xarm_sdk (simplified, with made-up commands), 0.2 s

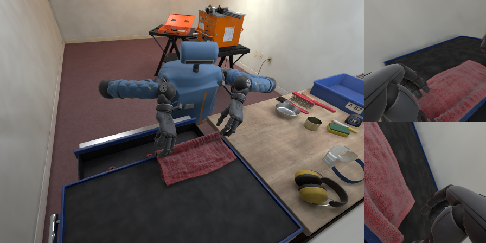R 593 -399 194, 11 -52 -85, 99 6 9, 50, tips 17 13 123, 27 80 125, 6 80 124, -13 40 66. L 588 -110 193, -5 -50 -86, -96 27 -9, 50, tips 17 -14 124, 27 -80 125, 6 -80 125, -13 -40 67. Camera 1043 -533 715, -69 34 -64, 42 91 3
right.set_servo_cartesian([592.7, -398.7, 194.1, 174.0, 31.2, 90.3])
right.set_gripper_position(444)
right.move_thumb(16.9, 13.4, 123.4)
right.move_index(26.6, 80.0, 124.6)
right.move_middle(5.6, 80.2, 124.3)
right.move_ring(-13.1, 40.5, 66.3)
left.set_servo_cartesian([587.8, -109.7, 193.4, -173.7, -29.7, -108.7])
left.set_gripper_position(441)
left.move_thumb(16.9, -13.5, 123.7)
left.move_index(26.5, -79.7, 125.0)
left.move_middle(5.6, -79.9, 124.5)
left.move_ring(-13.1, -40.0, 66.6)

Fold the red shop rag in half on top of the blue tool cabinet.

right.set_servo_cartesian([576.9, -394.1, 186.7, 174.0, 34.2, 82.8])
right.set_gripper_position(445)
right.move_thumb(17.0, 13.2, 123.4)
right.move_index(26.1, 80.2, 124.6)
right.move_ring(-13.4, 40.4, 66.4)
left.set_servo_cartesian([571.9, -114.1, 186.5, -172.9, -33.7, -103.6])
left.set_gripper_position(442)
left.move_thumb(17.0, -13.4, 123.7)
left.move_index(26.1, -80.1, 125.2)
left.move_ring(-13.5, -40.2, 65.9)
